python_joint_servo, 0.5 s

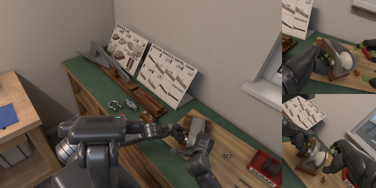R joints 49 28 -59 122 7 -74 51, 495 -20 150, 46 13 -88, 82 33 47, 47, tips 15 4 125, 15 89 126, 6 44 74, -10 40 66, -21 39 60. L joints 21 23 -31 117 12 -63 85, 507 64 84, 31 -70 -65, -91 -41 1, 8, tips 17 -31 124, 18 -64 126, 7 -45 63, -10 -43 56, -22 -42 51. Torso joints 297. Base. Camera -58 -176 941, 51 52 -69, 72 -69 1
right.servo_j([0.854, 0.497, -1.029, 2.128, 0.126, -1.284, 0.882])
right.gripper.move(0.047)
right.move_thumb(0.015, 0.004, 0.125)
right.move_index(0.015, 0.089, 0.126)
right.move_middle(0.006, 0.044, 0.074)
right.move_ring(-0.010, 0.040, 0.066)
right.move_little(-0.021, 0.039, 0.060)
left.servo_j([0.373, 0.403, -0.545, 2.033, 0.217, -1.098, 1.482])
left.gripper.move(0.008)
left.move_thumb(0.017, -0.031, 0.124)
left.move_index(0.018, -0.064, 0.126)
left.move_middle(0.007, -0.045, 0.063)
left.move_ring(-0.010, -0.043, 0.056)
left.move_little(-0.022, -0.042, 0.051)
torso.move(0.297)
base.move(0.000, 0.000, 0.000)

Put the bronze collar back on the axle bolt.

right.servo_j([0.869, 0.704, -0.862, 2.018, 0.754, -1.057, 0.762])
right.gripper.move(0.040)
right.move_thumb(0.015, 0.008, 0.125)
right.move_index(0.015, 0.086, 0.126)
right.move_middle(0.006, 0.044, 0.075)
right.move_ring(-0.011, 0.040, 0.066)
right.move_little(-0.021, 0.038, 0.060)
left.servo_j([0.378, 0.402, -0.547, 2.033, 0.224, -1.093, 1.479])
left.gripper.move(0.000)
left.move_thumb(0.018, -0.060, 0.112)
left.move_index(0.020, -0.035, 0.113)
left.move_ring(-0.011, -0.044, 0.055)
